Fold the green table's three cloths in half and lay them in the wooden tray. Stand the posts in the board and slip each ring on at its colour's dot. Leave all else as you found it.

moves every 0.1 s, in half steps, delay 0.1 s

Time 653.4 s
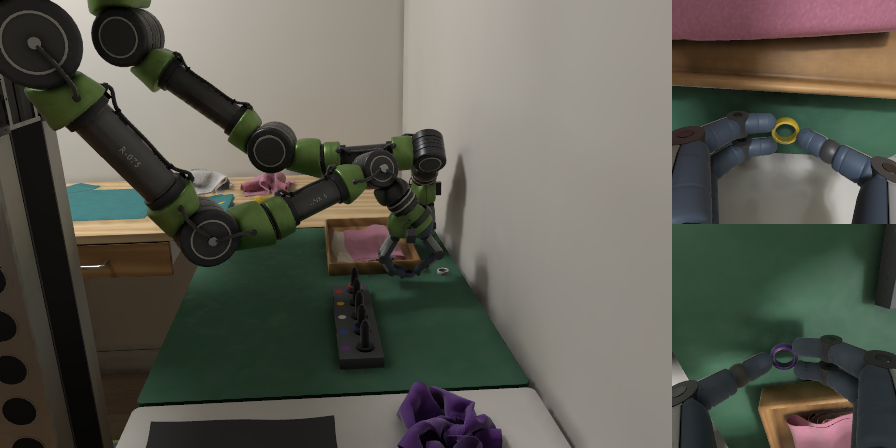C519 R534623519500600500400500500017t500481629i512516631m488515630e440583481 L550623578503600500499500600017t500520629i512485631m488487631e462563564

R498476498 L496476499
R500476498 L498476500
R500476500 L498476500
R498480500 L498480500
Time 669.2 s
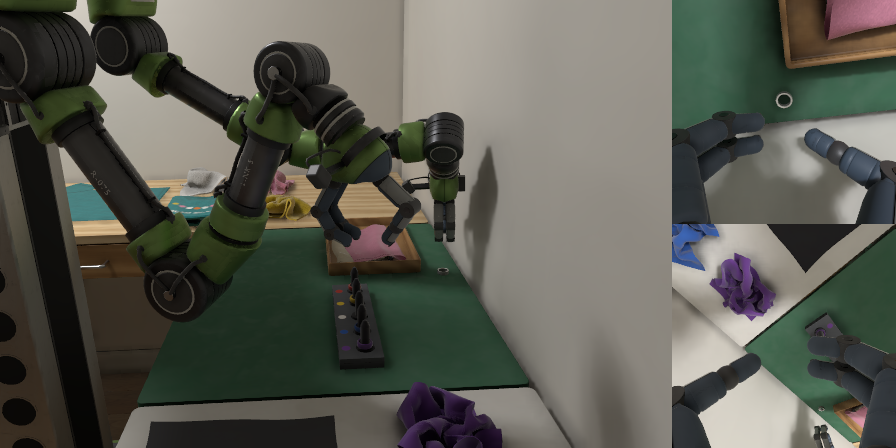C519 R508569422515599501417512554040t500471629i512528631m488528631e442589444 L554609531505600500517499599034t500527630i512475630m488475631e466557542

R496556503e498556500 L496556503e502552500
R496542503e508550499 L496544503e502550500
R498526502e512534496 Le504534499
hold
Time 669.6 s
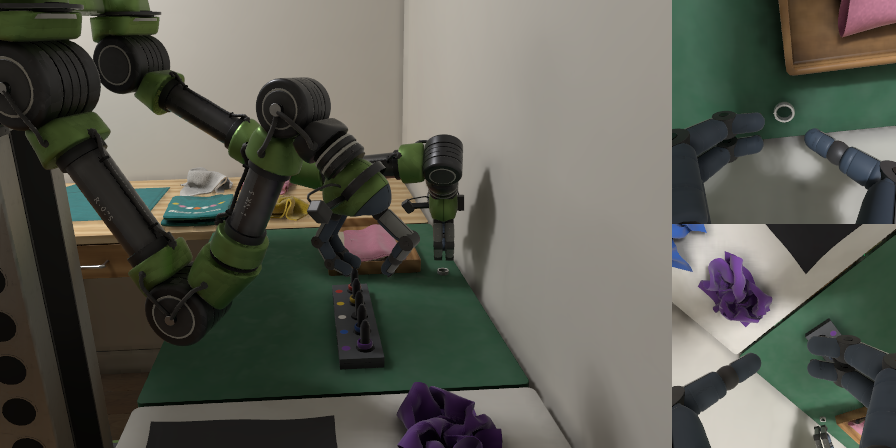C519 R508579422515599501417512554040t500471629i512528631m488528631e441599444 L554619532505600500517499599034t500527630i512475630m488475631e466566542

hold
hold
hold
L496504503
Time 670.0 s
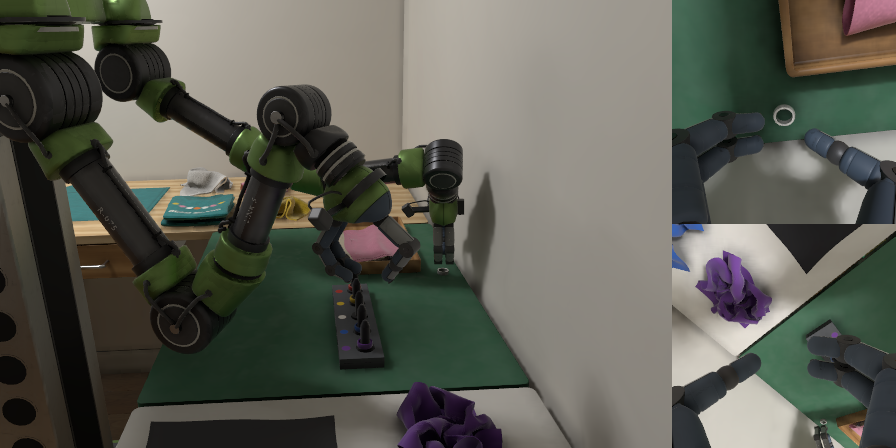C519 R508580422515599501417512554040t500471629i512528631m488528631e443601444 L554620532505600500517499599034t500527630i512475630m488475631e466569542

L498508502
L498514502
L500518502
L500522502
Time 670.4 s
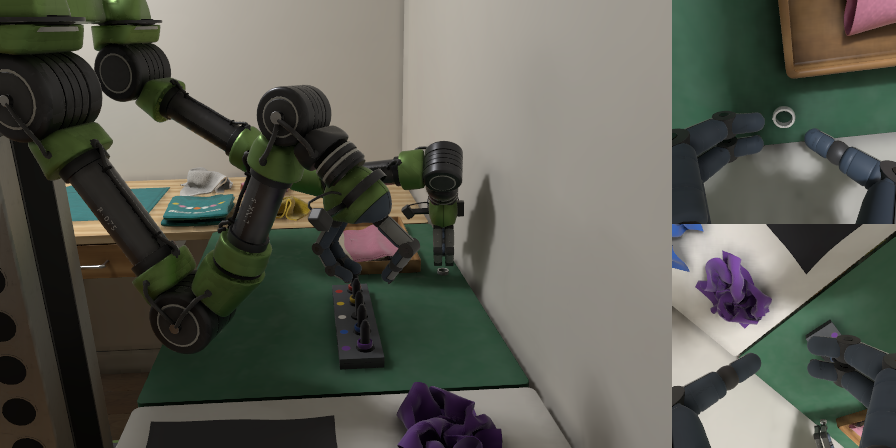C519 R508580422515599501417512554040t500471629i512528631m488528631e443601444 L554621532504600501517499599034t500527630i512475630m488475631e466569542

L499522504
L499520504
L499518504
L498516502
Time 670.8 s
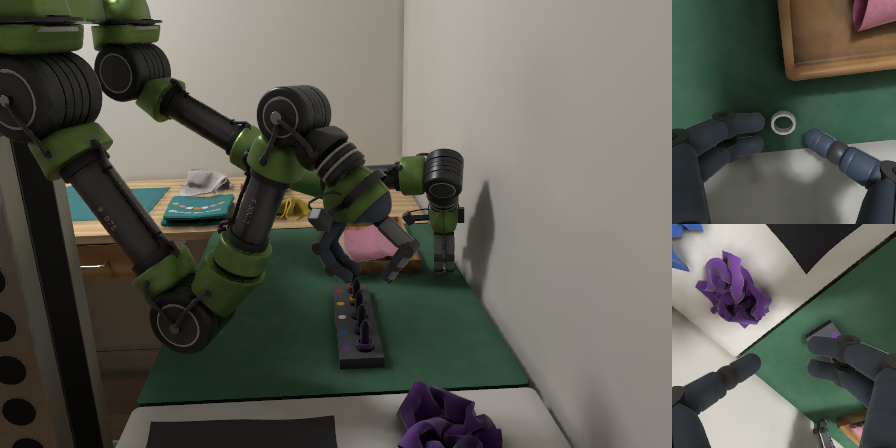C519 R508580422515599501417512554040t500471629i512528631m488528631e443601444 L554625532504600501517499599034t500527630i512475630m488475631e466568542

L498512502
L498510500
L498508500
L496508503
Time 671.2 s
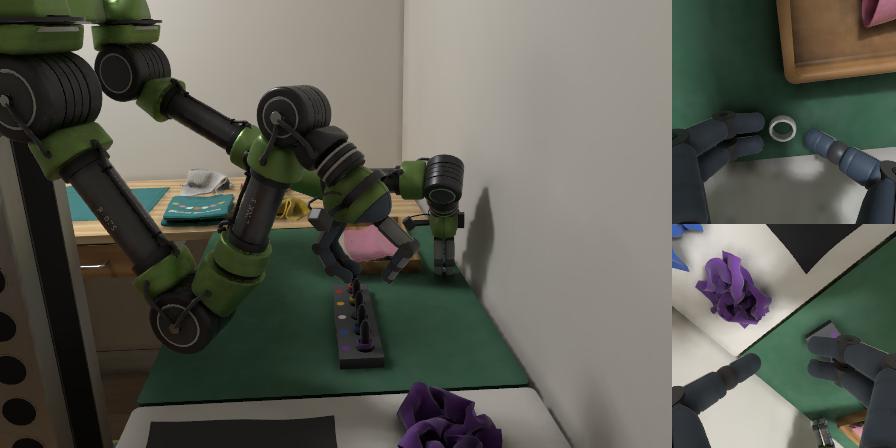C519 R508580422515599501417512554040t500471629i512528631m488528631e443601444 L554627532504600501516499599034t500527630i512475630m488475631e467568542

L496506503
hold
hold
hold
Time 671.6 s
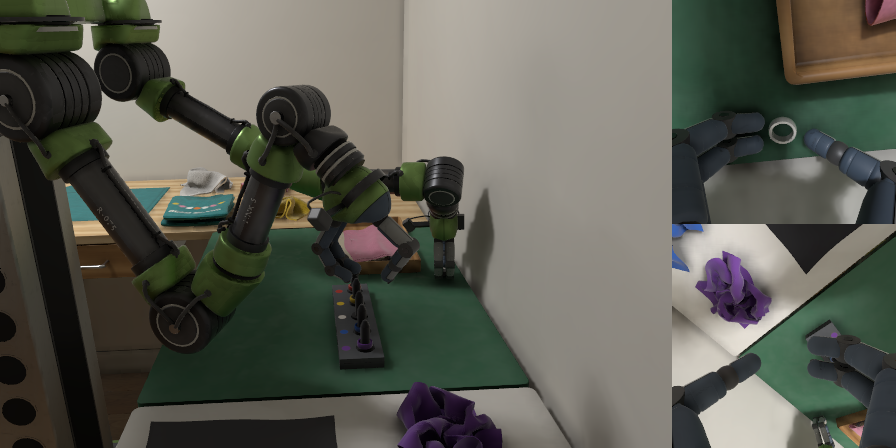C519 R508580422515599501417512554040t500471629i512528631m488528631e443601444 L554628532505600501517499599034t500526629i512475630m488475631e467568542

Lt500496500i500505500m500506499
hold
Lt500496500
Lt500496500i500505500m500505500
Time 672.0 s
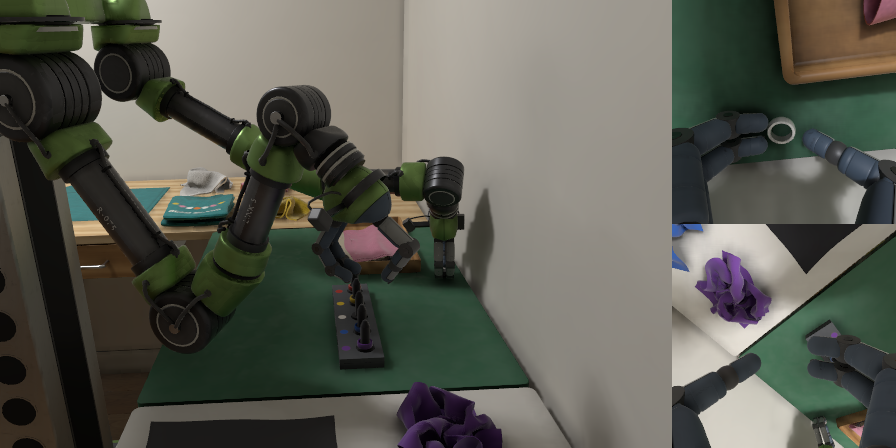C519 R508580422515599501417512554040t500471629i512528631m488528631e443601444 L555628532505600501516498599028t500524629i512479630m488480630e467568542

Lt500496500i500505500m500505500
R498498500 Lt500496500i500505500m500505500
Lt500496500i500505500m500505500
Lt500496501i500505500m500505500
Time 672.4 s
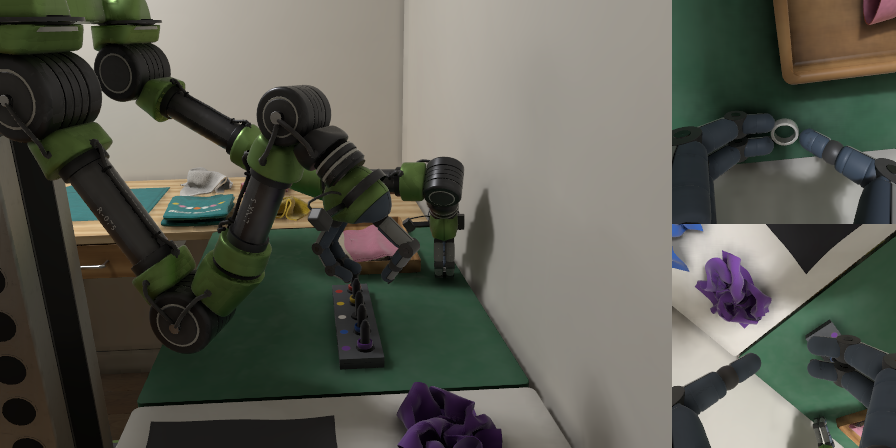C519 R508580422515599501417512554040t500471629i512528631m488528631e443601444 L555628532505600501517498599020t500522629i512484630m488485630e467568542

Lt500496501i500505500m500505500
Lt500499500i500501500m500500499
Lt500498498i500501498m500501498
Lt500497498i500502498
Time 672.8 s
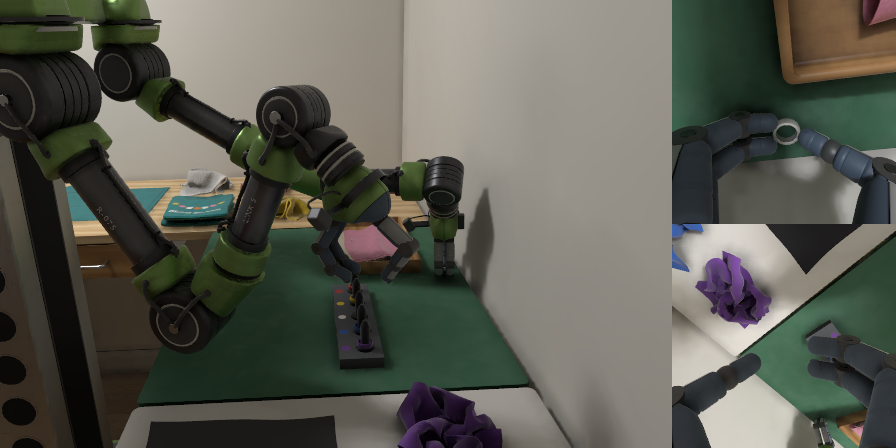C519 R508580422515599501417512554040t500471629i512528631m488528631e443601444 L554628532505600501517498599018t500521630i512486631m488487631e467567542

Lt500496498m500502499
Lt500496499m500502500
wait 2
L496500501
L496498501
L496494501
L496492501
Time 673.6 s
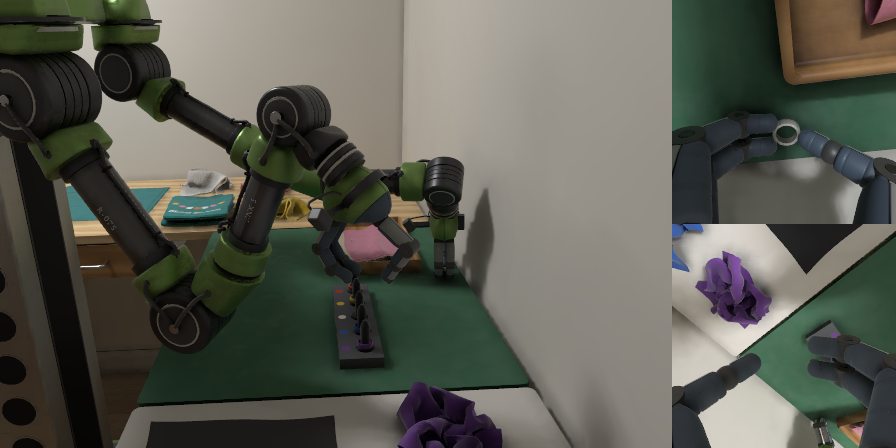C519 R508580422515599501417512554040t500471629i512528631m488528631e443601444 L554628532505600501517499599017t500520629i512486631m488487631e467568542

L496486501
L496484503
L496480503
L496478503
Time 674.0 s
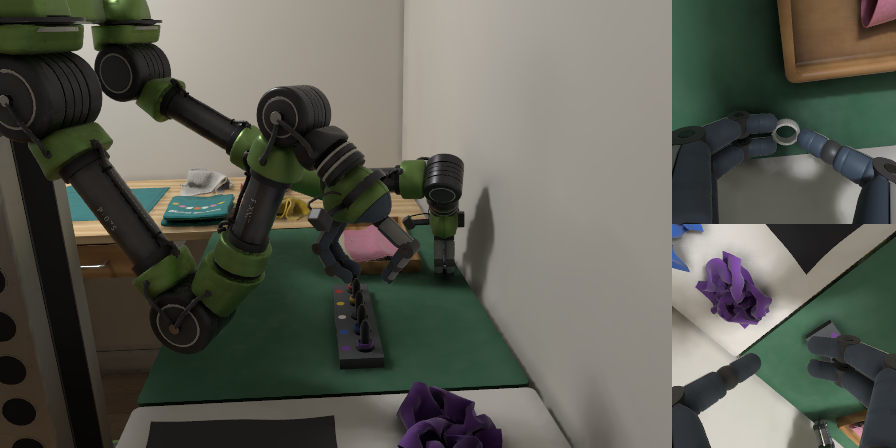C519 R508580422515599501417512554040t500471629i512528631m488528631e443601444 L554626532505600500517499599017t500520629i512486631m488487631e466568542

L498476502
L496476503
L498474500
L496474501
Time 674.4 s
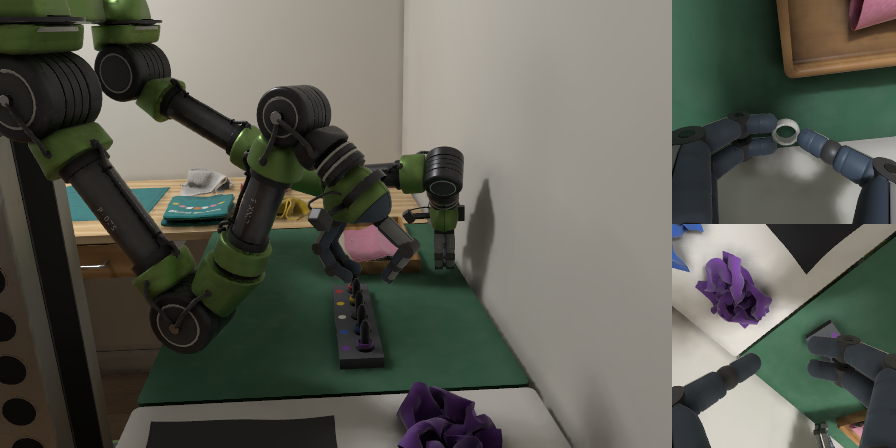C519 R508580422515599501417512554040t500471629i512528631m488528631e443601444 L554622532505600500517499599017t500520629i512486631m488487631e466568542

L496474501
L496476503
L498480502
L498484502
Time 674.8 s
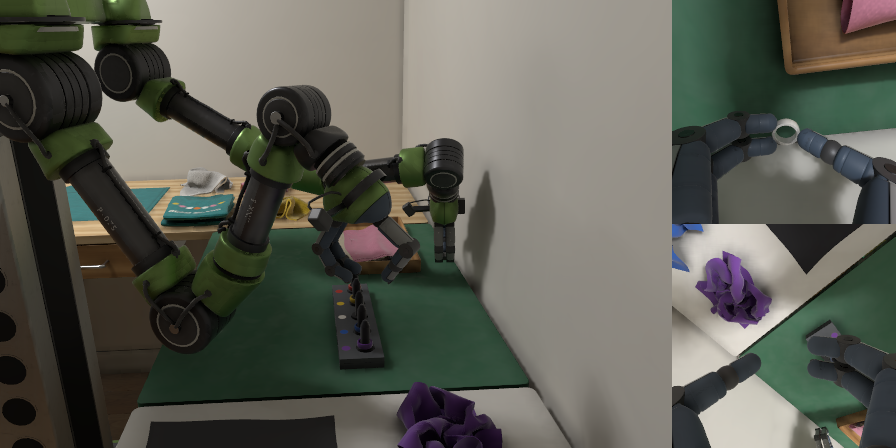C519 R508580422515599501417512554040t500471629i512528631m488528631e443601444 L554619532505600500517499599017t500520629i512486631m488487631e466568542

L498488502
hold
hold
hold
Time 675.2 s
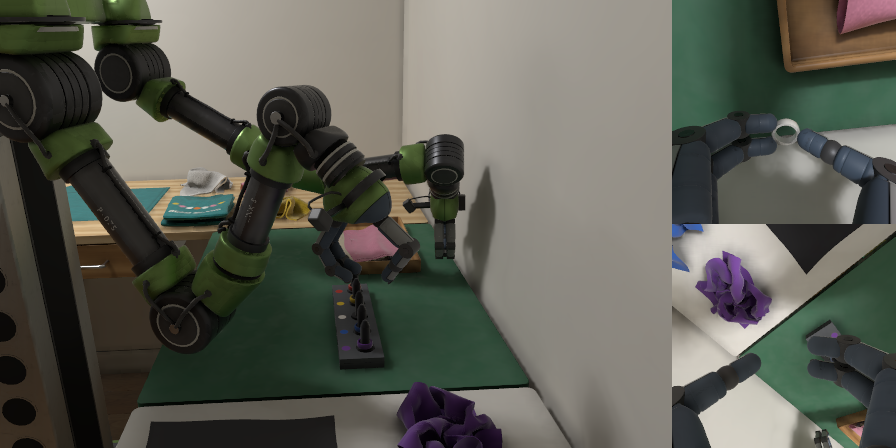C519 R508580422515599501417512554040t500471629i512528631m488528631e443601444 L554617532505600500517499599017t500520629i512486631m488487631e467568542

L494496499
L489494494500504500500
L481490483500508500500
L476486473500512500500
L469482466500516500500
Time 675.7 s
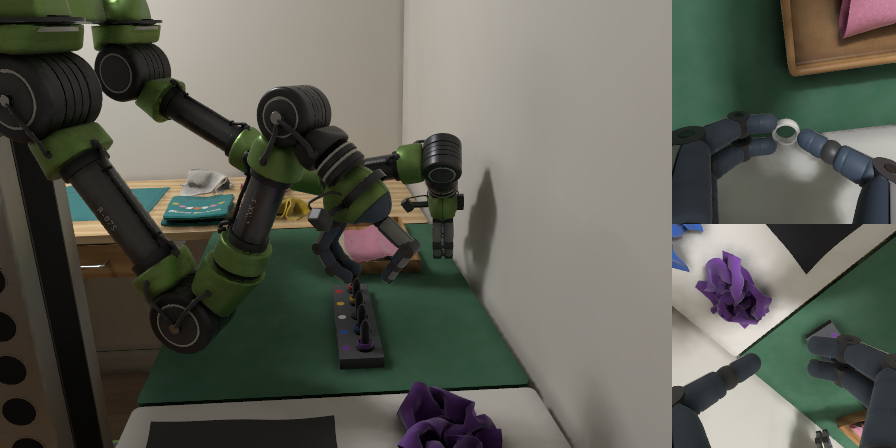C519 R508580422515599501417512554040t500471629i512528631m488528631e443601444 L553617530505600500519499598017t500520629i512486631m488487631e466569541

L464478461500518500500
L459476458500520500500
L459476456500522500500
L459478456500524500500
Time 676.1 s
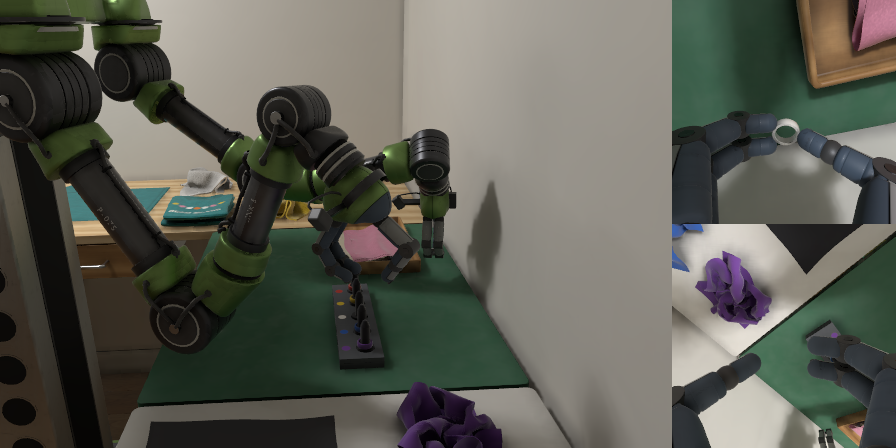C519 R508580422515599501417512554040t500471629i512528631m488528631e443601444 L547613523505600500529499596017t500520629i512486631m488487631e461574539

L459482454498528502500
L459486456500532502500
L459488456500536502500
L459490458500538502500
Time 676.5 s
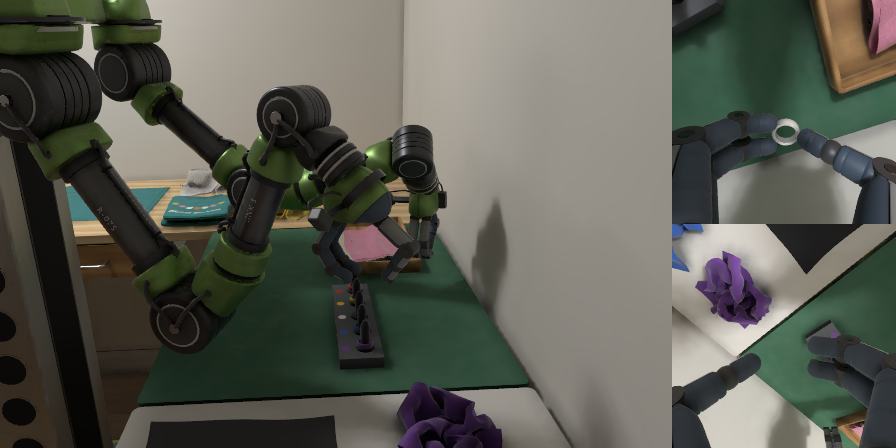C519 R508580422515599501417512554040t500471629i512528631m488528631e443601444 L541611516504600499544499590017t500520629i512486631m488487631e457579536

L459490456500540502500
L459492456500540502500
L461492455500540502500
L459494456500540502500
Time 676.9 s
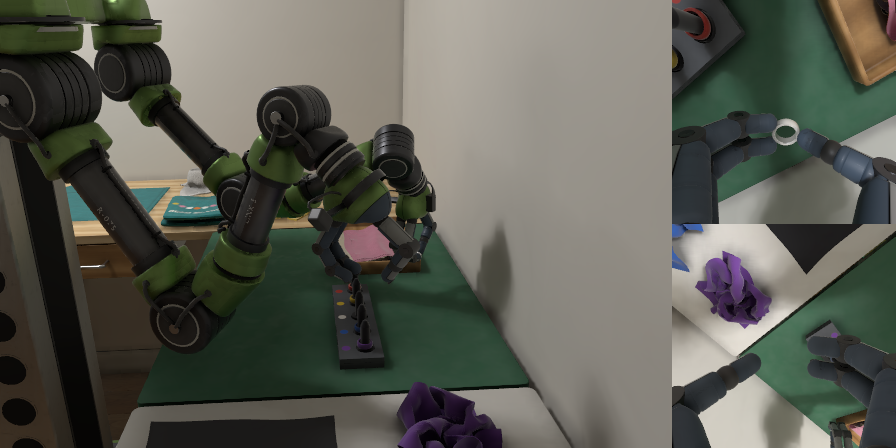C519 R508580422515599501417512554040t500471629i512528631m488528631e443601444 L534609507503600499565499576017t500520629i512486631m488487631e450584534

L461492457500542502500
L459492458500542502500
L459492458500542502500
L459492456500540500500
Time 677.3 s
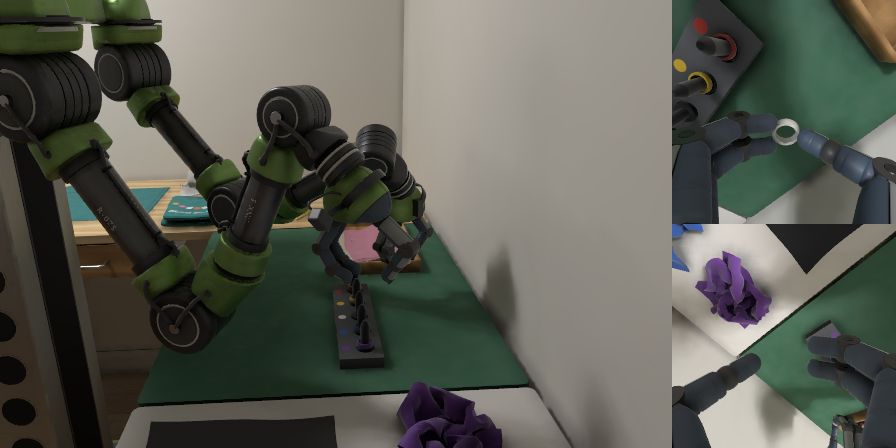C519 R508580422515599501417512554040t500471629i512528631m488528631e443601444 L527608500501600499581500558017t500520629i512486631m488487631e446588532

L459494456500540502500
L461492455500540502500t500498500i500504498m500503498
L461492455500540502500
L459494458500538500500
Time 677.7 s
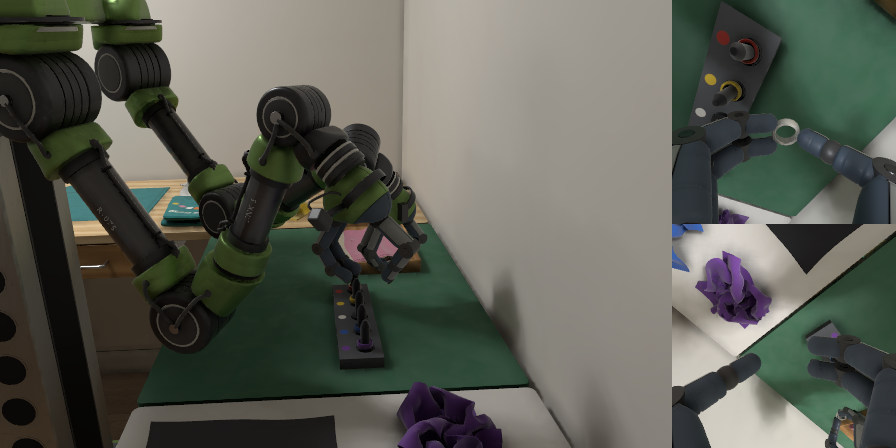C519 R508580422515599501417512554040t500471629i512528631m488528631e443601444 L522607493500600499591500541017t500521629i512486631m488487631e443590531

L457496456500536500500
L455498456500534500500
L453500457500530500500
L453502457500526500500
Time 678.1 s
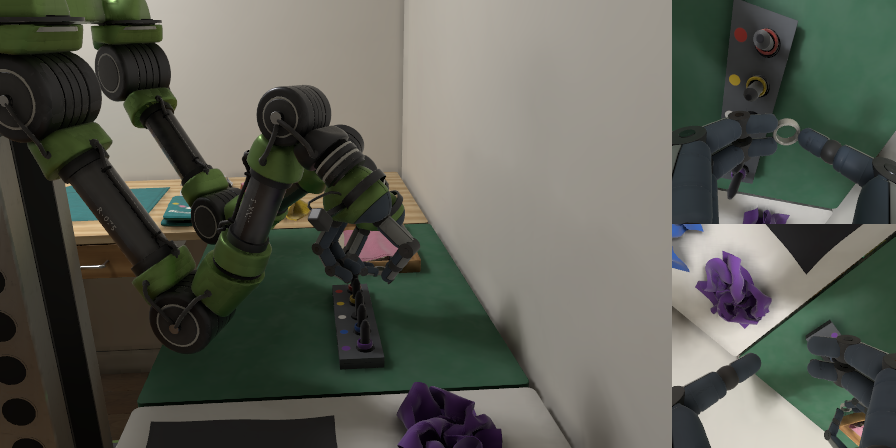C519 R508580422515599501417512554040t500471629i512528631m488528631e443601444 L515607486500600500598500522017t500521629i512486631m488487630e439592529

L455502458500524500500
L460504464500520500500
L467506471500516500500
L477508483500510500500
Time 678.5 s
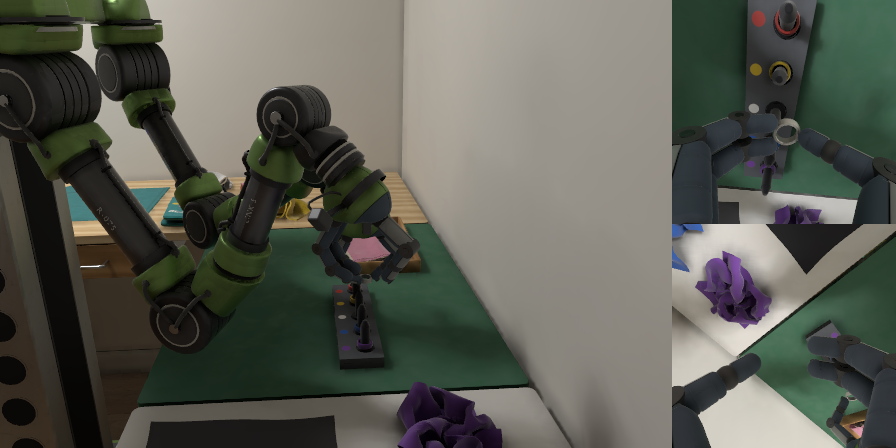C519 R508580422515599501417512554040t500471629i512528631m488528631e443601444 L508608479500600500600500509017t500521629i512486631m488487630e435593528

L486508490500506500500
L491506497
L496504499
hold
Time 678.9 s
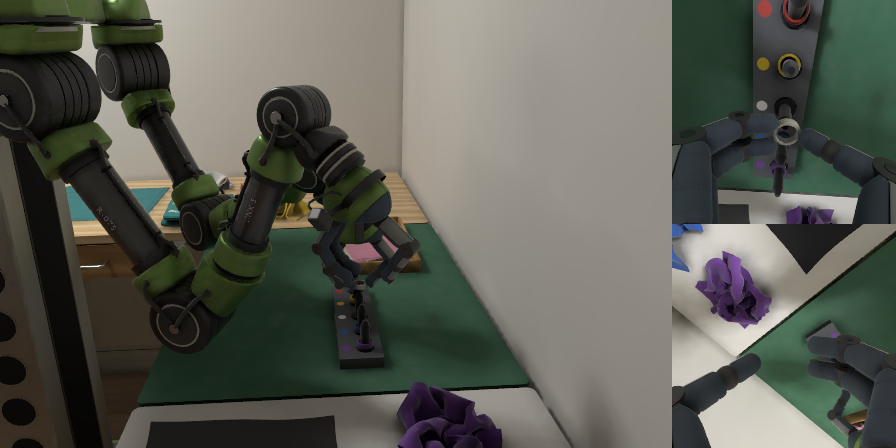C519 R508580422515599501417512554040t500471629i512528631m488528631e443601444 L506609477500600500600500505017t500521629i512486631m488487630e433594527

hold
Lt500496498i500503498m500502499
hold
hold
L498500502
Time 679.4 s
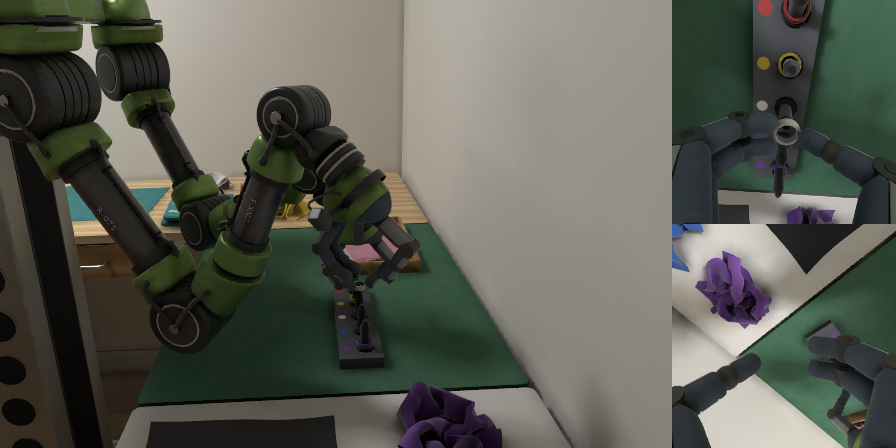C519 R508580422515599501417512554040t500471629i512528631m488528631e443601444 L506609477500600500600500505017t500521629i512486630m488487630e433595527

hold
L498504502
L496506503
L496508503
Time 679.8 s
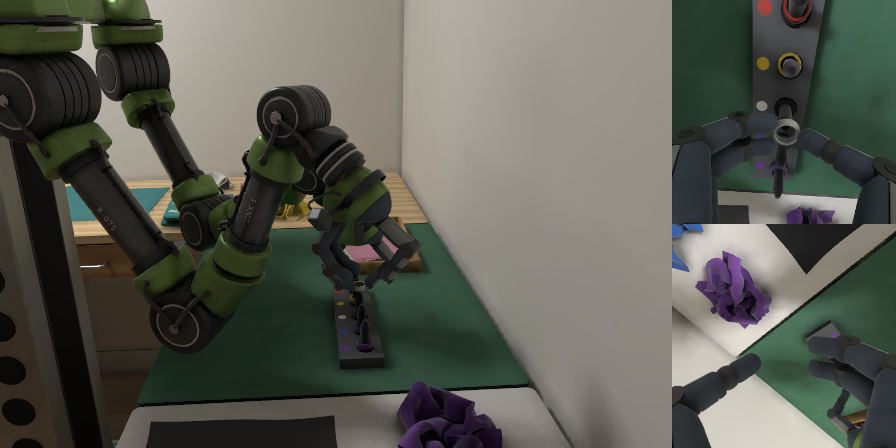C519 R508580422515599501417512554040t500471629i512528631m488528631e443601444 L506610477500600500600500505017t500520629i512486630m488487630e432595528

L496510501
L498512500
L498512500
L498512502
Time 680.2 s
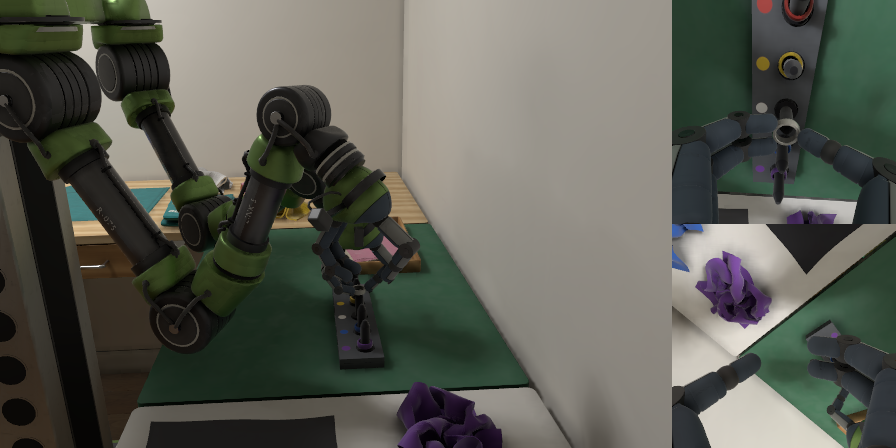C519 R508580422515599501417512554040t500471629i512528631m488528631e443601444 L506612477500600500600500505017t500520629i512486630m488487630e432595528

L498512502
L498514502
L498514502
L498514502
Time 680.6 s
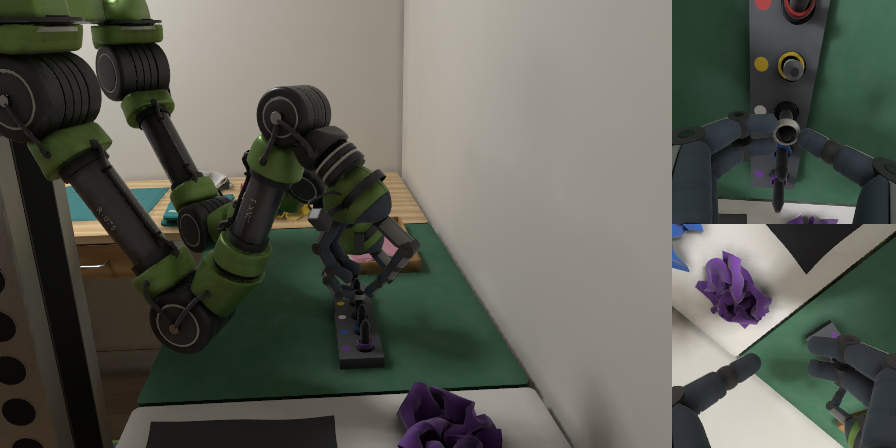C519 R508580422515599501417512554040t500471629i512528631m488528631e443601444 L506614477500600500600500505017t500520629i512486630m488487630e431596529

L498516502
L498516502
L498518502
L498518502
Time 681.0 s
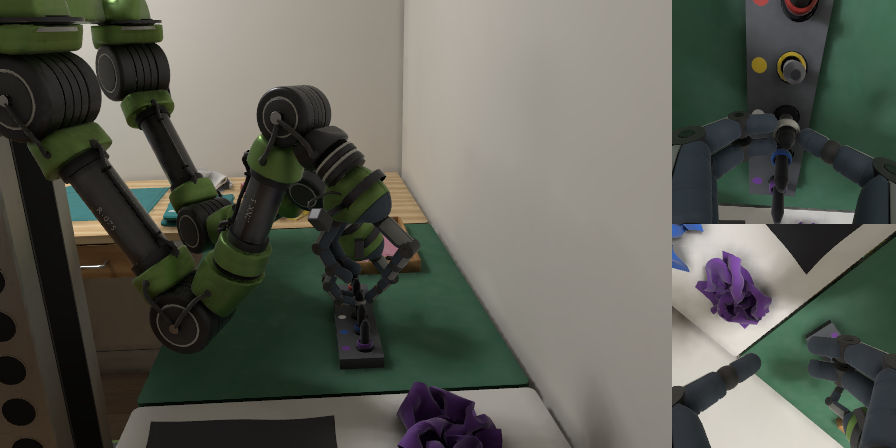C519 R508580422515599501417512554040t500471629i512528631m488528631e443601444 L506617477500600500600500505017t500520629i512486630m488487630e431597529

L498518502
L498518500
L498518500
L496516501
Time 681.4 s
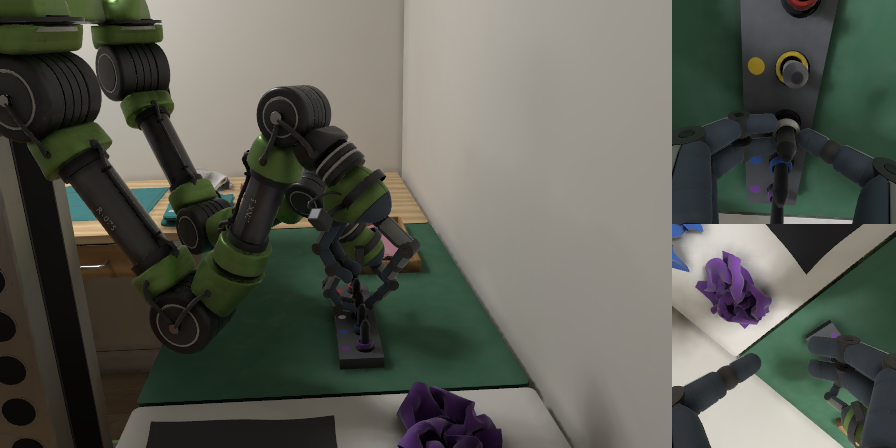C519 R508580422515599501417512554040t500471629i512528631m488528631e443601444 L506621477500600500600500505017t500520629i512486630m488487630e430598530

L496512503
hold
L498502502
hold
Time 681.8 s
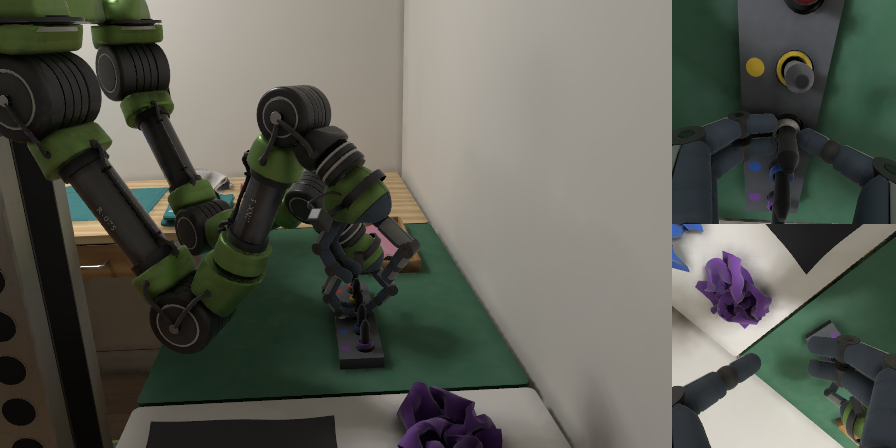C519 R508580422515599501417512554040t500471629i512528631m488528631e443601444 L506622477500600500600500505017t500520629i512486630m488487630e429598531

hold
Lt500499500i500502499m500501500
Lt500500501i500501500m500501500
Lt500502500i500498500m500498500
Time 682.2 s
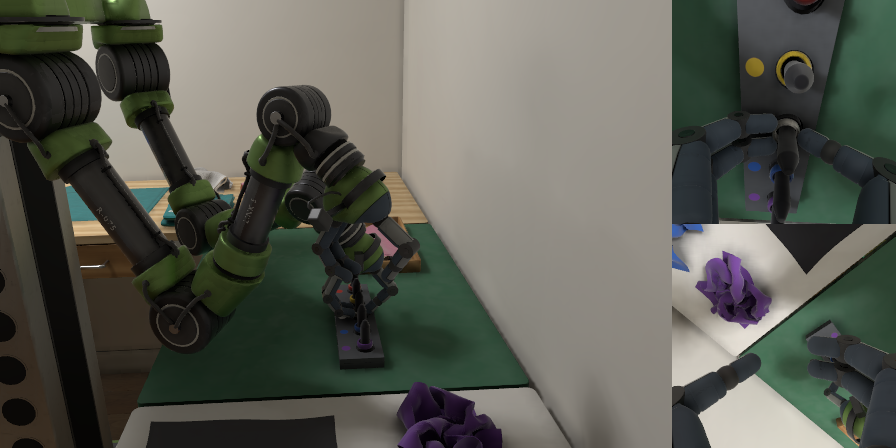C519 R508580422515599501417512554040t500471629i512528631m488528631e443601444 L506622477500600500600500505017t500521629i512486631m488487631e429598531

Lt500503500i500497500m500497500
Lt500504500i500495500m500495500
Lt500508500i500489500m500488500
Lt500505500
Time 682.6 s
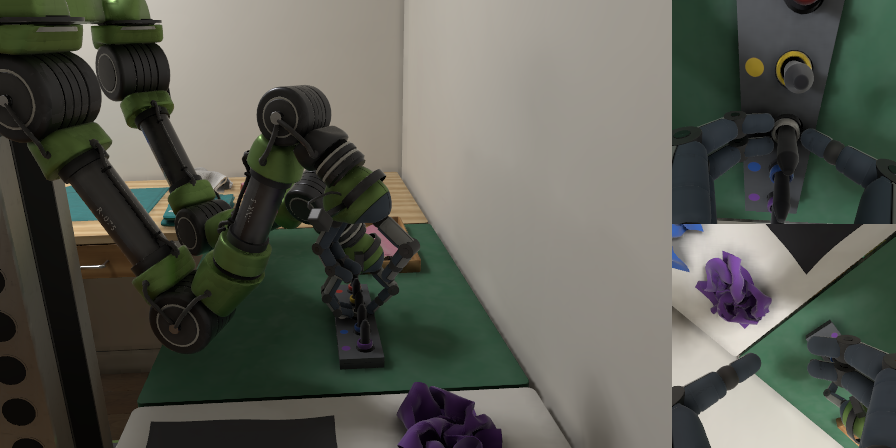C519 R508580422515599501417512554040t500471629i512528631m488528631e443601444 L506622477500600500600500505024t500524629i512482631m488483631e429598531

Lt500502500
hold
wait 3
L498496502
L498494502
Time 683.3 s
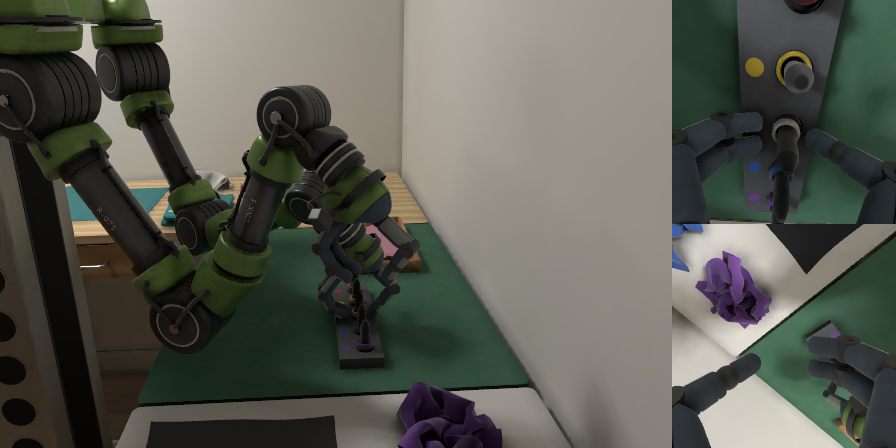C519 R508580422515599501417512554040t500471629i512528631m488528631e443601444 L506622477500600500600500505037t500528629i512474631m488474631e429598531

L498486502
L498478500
L498468500
L498462500
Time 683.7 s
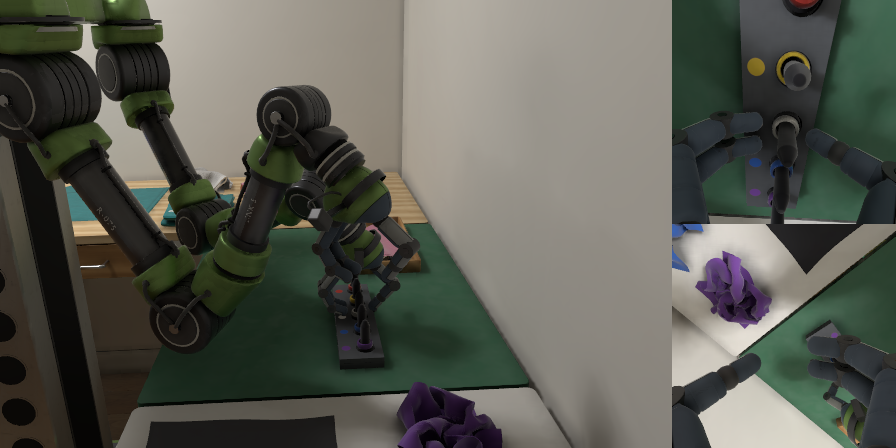C519 R508580422515599501417512554040t500471629i512528631m488528631e443601444 L506620477500600500600500505037t500528629i512474631m488474631e429598530

L498458502
L498456502
L498454502
L496454503
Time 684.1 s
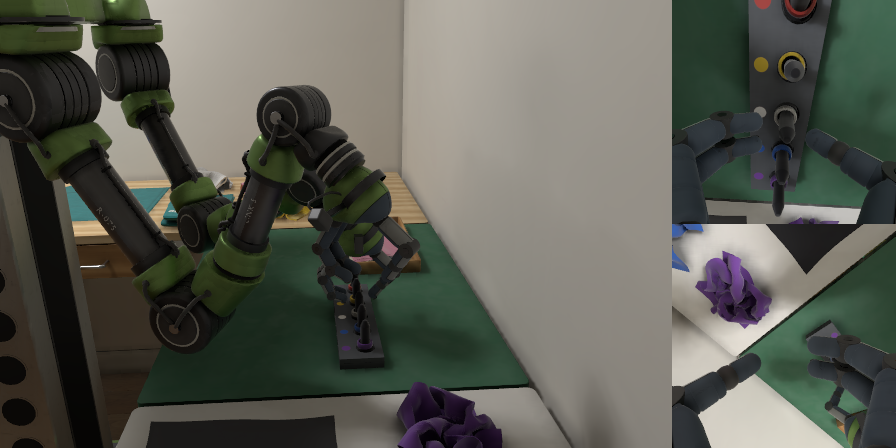C519 R508580422515599501417512554040t500471629i512528631m488528631e443601444 L506614477500600500600500505037t500528629i512474631m488474631e431596529

L493456505500500498500
L485460510499500496500
L476464516501500494500
L465470524501500492500
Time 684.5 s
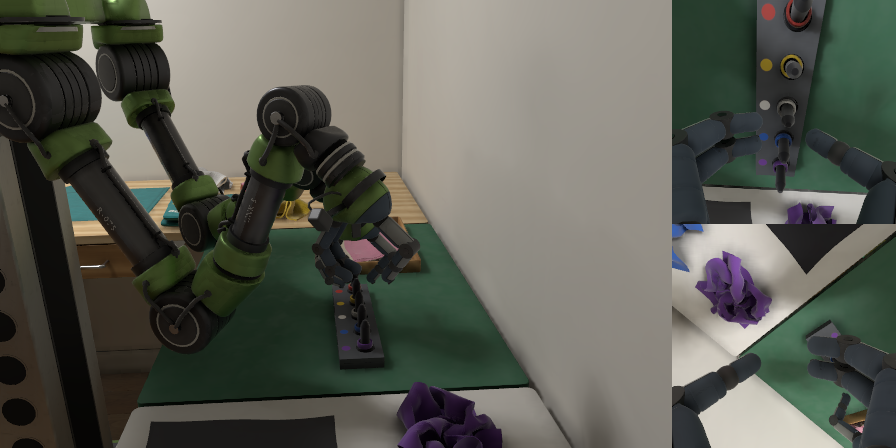C519 R508580422515599501417512554040t500471629i512528631m488528631e443601444 L505607478501600500600499505037t500528629i512474631m488474631e432595528

L461474524500502490500
L460478526500500490500
L465480522500500490500
L474486516501500492500
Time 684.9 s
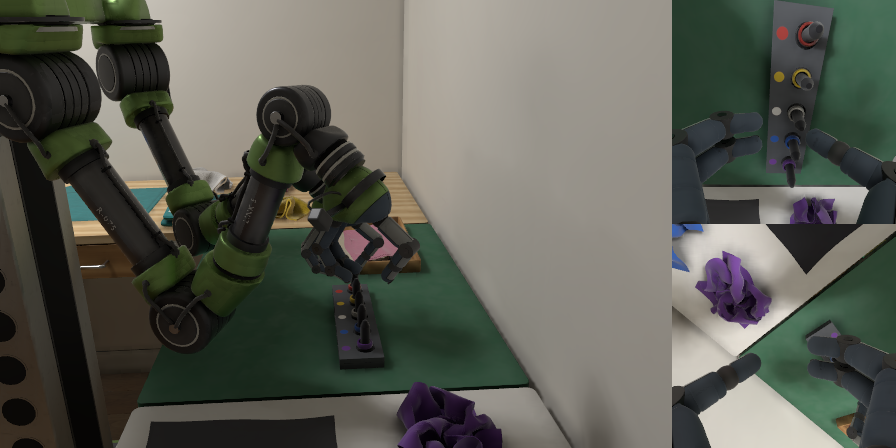C519 R508580422515599501417512554040t500471629i512528631m488528631e443601444 L499603481507600500600493505037t500528629i512474631m488474631e428598529

L483492511
L491496507
hold
L496498503
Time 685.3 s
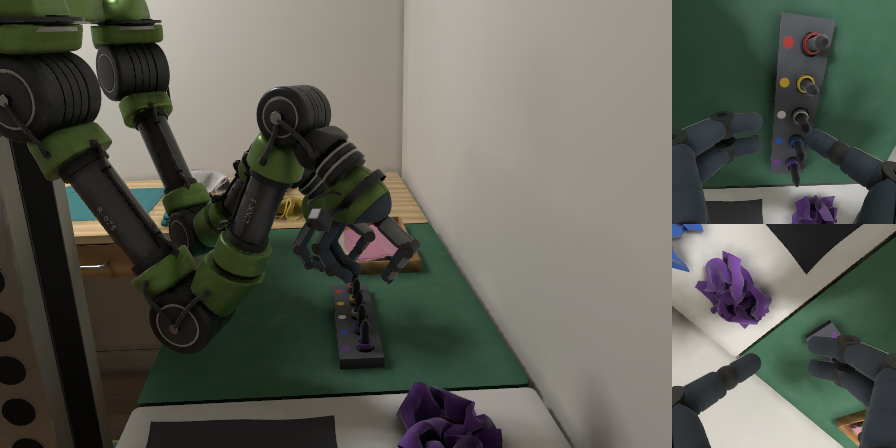C519 R508580422515599501417512554040t500471629i512528631m488528631e443601444 L497601483510599500599490505037t500528629i512474631m488474631e425600531

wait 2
R498494502 L498494502
R498482502e500484500 L498482502e502484500
R498466502e500466500 L498466502e502466500
R498446502e502450500 L498448500e502450500
R496432503e508440497 L496434501e505442495
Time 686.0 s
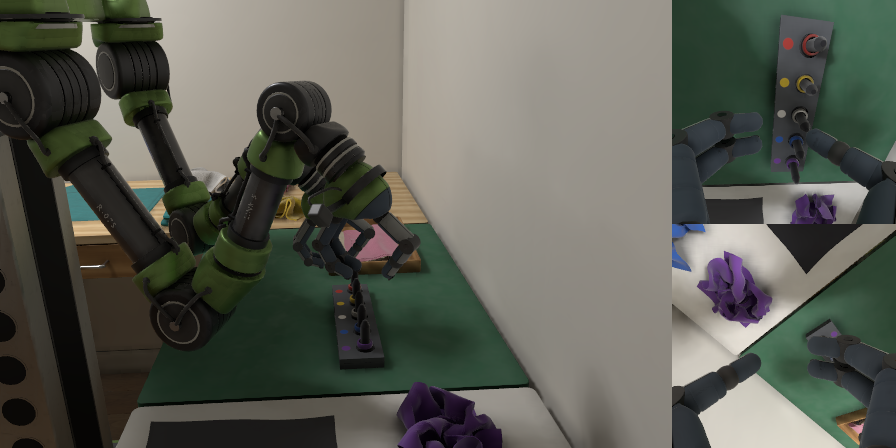C519 R509578422515599501417512554040t500471629i512528631m488528631e443599444 L497599483510600501599490505037t500528629i512474631m488474631e426598531

R496434503e506440497 L496434503e504442497
R498438502e504442497 L498438502e504442497
R498442500e502444500 L498442502e502444500
R498442502e502444500 L498444502e502444500
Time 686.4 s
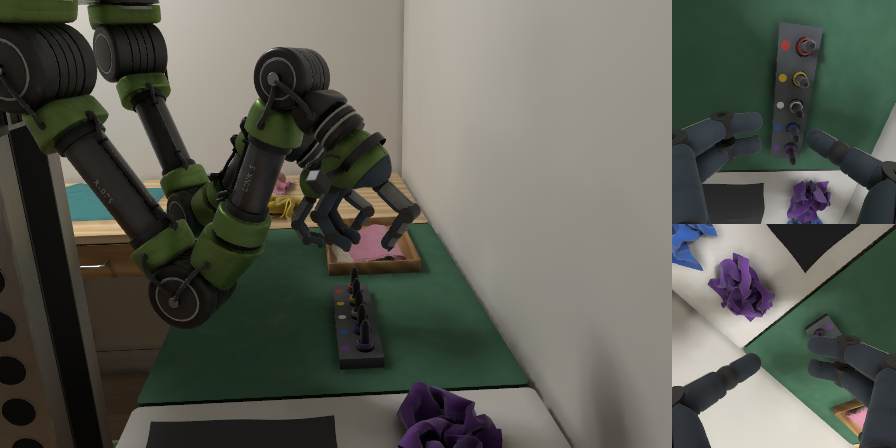C519 R508568422515599501417512554040t500471629i512528631m488528631e444589443 L497589483510600501599490505037t500528629i512474631m488474631e426589530

R498444502e500446500 L498444502e502444500
R498446502e498446500 L498446502e500446500
R498454502e492450501 L498454502e499448504
R498468502e488464502 L498470502e497460505
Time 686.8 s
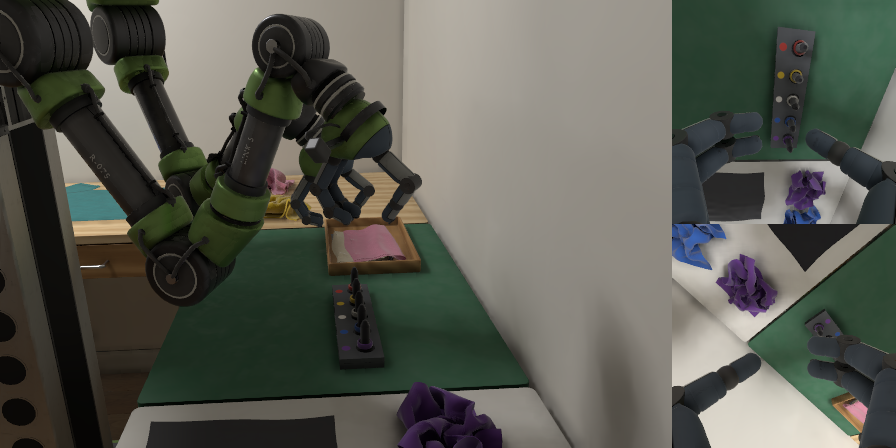C519 R508559422515599501417512554040t500471629i512528631m488528631e444580443 L497580483510600501599490505037t500528629i512474631m488474631e426580530

hold
R496494503
hold
hold
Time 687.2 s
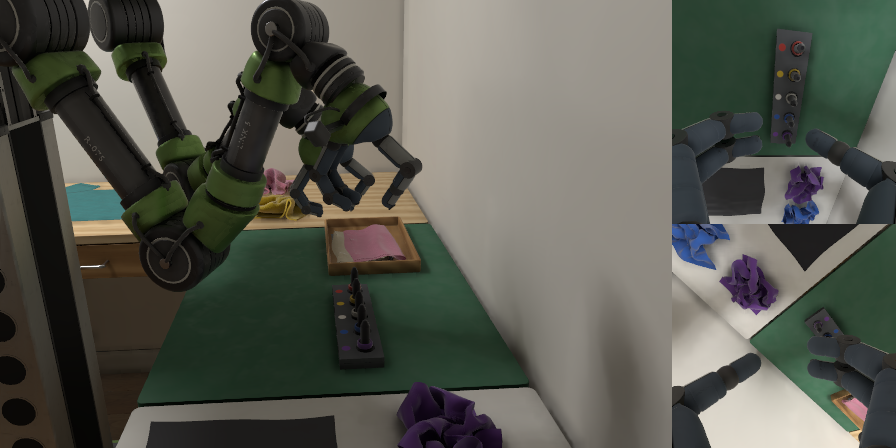C519 R508555422515599501417512554040t500471629i512528631m488528631e442576444 L497576483510600501599490505037t500528629i512474631m488474631e425575531

Rt500498500i500501500m500502500 Lt500502500i500498500m500498500
Rt500490508i500510508m500510508 L495496505t500510506i500490506m500490506
R496498503t500483516i500518516m500518516 L493496509t500518516i500486515m500486515
R495498505t500477514i500524514m500524514 L494496515t500524515i500480514m500480514
R495500507500498500500t500474508i500521507m500521507 L493496519t500523509i500474509m500473509
